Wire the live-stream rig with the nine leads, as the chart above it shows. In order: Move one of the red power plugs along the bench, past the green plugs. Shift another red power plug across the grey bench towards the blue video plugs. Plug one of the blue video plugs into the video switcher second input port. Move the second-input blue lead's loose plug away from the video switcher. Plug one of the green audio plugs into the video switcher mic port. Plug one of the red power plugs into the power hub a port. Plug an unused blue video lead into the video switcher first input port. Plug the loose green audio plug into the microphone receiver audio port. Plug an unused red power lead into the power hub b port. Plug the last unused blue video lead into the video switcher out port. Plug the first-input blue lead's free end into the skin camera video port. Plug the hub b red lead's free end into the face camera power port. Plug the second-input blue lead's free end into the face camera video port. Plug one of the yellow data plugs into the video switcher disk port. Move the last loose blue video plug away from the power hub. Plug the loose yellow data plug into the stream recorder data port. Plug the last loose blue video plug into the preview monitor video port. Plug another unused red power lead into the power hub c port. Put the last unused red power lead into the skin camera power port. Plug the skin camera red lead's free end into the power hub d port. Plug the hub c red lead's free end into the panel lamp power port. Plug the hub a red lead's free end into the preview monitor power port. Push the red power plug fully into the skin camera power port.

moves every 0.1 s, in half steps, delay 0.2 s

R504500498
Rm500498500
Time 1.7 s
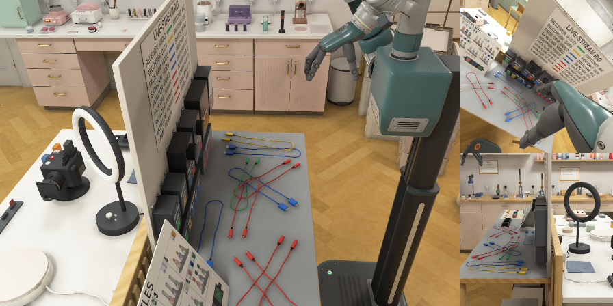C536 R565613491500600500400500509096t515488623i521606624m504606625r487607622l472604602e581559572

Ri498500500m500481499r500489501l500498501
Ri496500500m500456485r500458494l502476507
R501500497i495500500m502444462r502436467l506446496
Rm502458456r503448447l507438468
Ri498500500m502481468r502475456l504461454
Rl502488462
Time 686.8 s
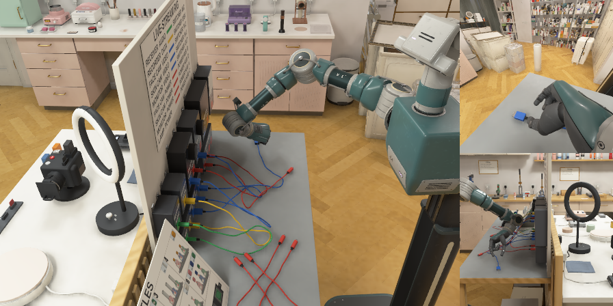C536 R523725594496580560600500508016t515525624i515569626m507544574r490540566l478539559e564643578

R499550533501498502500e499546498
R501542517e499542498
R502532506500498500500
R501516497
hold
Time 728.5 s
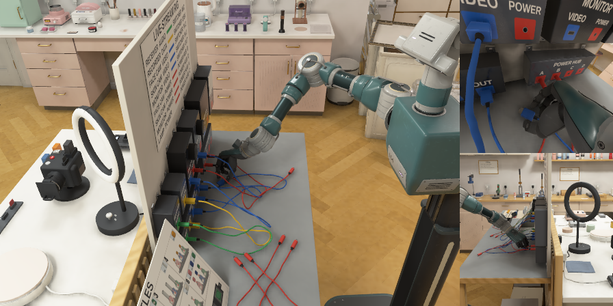C536 R487735541468589469430500572018t521516624i521558625m505541601r491533567l480534560e573650586

Rm500501503
Rm500501503
Rm500501503
Rm500501503
Rm500501503
Rm500501503
hold
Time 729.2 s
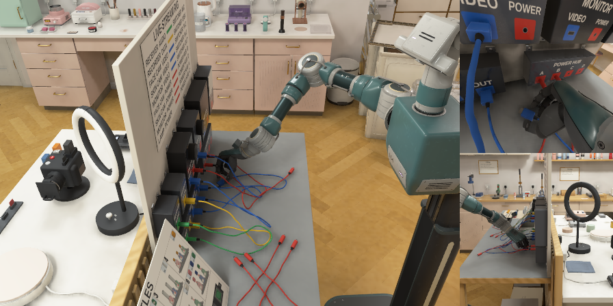C536 R487735541468589469430500572019t521516624i521558625m505542607r491533567l480534560e573650586

Rm500501502
Rm500501502
Rm500501503
hold
Rm500501503
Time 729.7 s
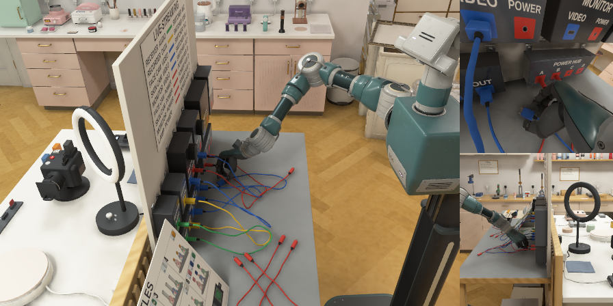C536 R487735541468589469430500572019t521516624i521558625m505543611r491533567l480534560e573650586

Rm500501503
Rm500501503
Rm500502503
Rm500502503
hold
Rm499502502
hold
R501502497500498500500
R500508500500496500500
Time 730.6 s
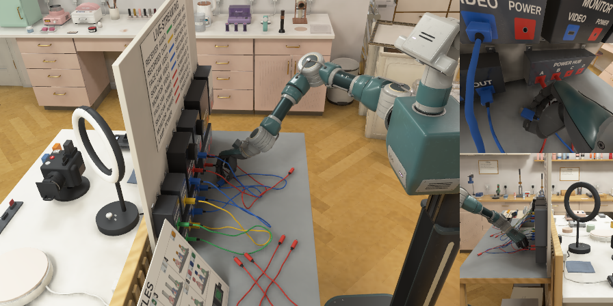C536 R487735541468589469430500572021t521516624i521558625m505548619r491533567l480534560e573650586

R499512503
R501516502e503518501
R502516499e503518501
R504516500499500498500e503514501
R502512499
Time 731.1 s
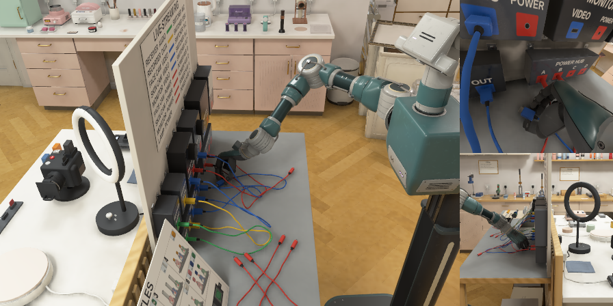C536 R486737541468589469429499570022t521516624i521558625m504548620r491533567l480534560e573652586

hold
R502506499
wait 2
R502500499501500497500
R501498497502500495500
R498500496504500494500
